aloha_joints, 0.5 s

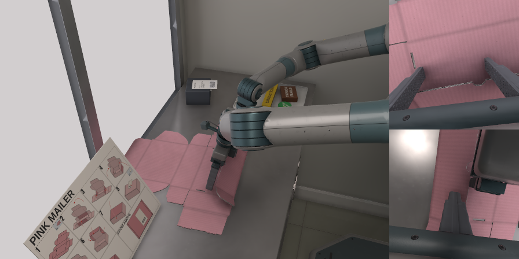R joints 60 21 -78 92 60 -77 -28, 619 -3 44, 14 22 -96, 98 8 16, 0. L joints 87 20 -123 89 72 -53 81, 658 104 17, 22 0 -97, 2 -100 0, 120. Torso joints 781. Base. Camera 313 1113 1051, 30 -73 -61, -93 -35 -4
[1.513, 0.341, -2.139, 1.550, 1.254, -0.930, 1.414, 0.93, 1.050, 0.360, -1.355, 1.600, 1.046, -1.339, -0.484, 0.00, 0.781, 0.000, 0.000, 0.000]

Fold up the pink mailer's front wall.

[1.500, 0.340, -2.145, 1.548, 1.256, -0.920, 1.397, 0.94, 1.042, 0.369, -1.359, 1.605, 1.020, -1.328, -0.477, 0.00, 0.779, 0.000, 0.000, 0.001]
